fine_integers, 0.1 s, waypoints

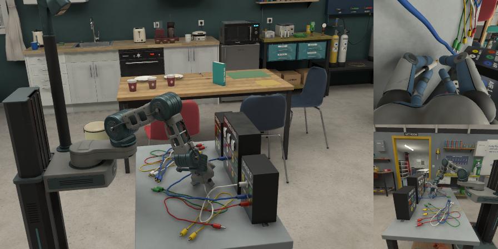R 574 9 28, 19 74 -64, 80 26 54, 28, tips 0 -23 158, 24 0 157, 0 24 158, -23 0 158. Base. Camera 348 -1524 862, 9 93 -35, 99 -11 -3
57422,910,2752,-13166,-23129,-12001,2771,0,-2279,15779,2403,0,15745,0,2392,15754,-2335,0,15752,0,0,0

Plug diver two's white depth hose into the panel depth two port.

57400,712,2352,-13185,-23121,-11968,1833,0,-2179,15579,2203,0,15545,0,2092,15554,-2035,0,15552,36,0,15
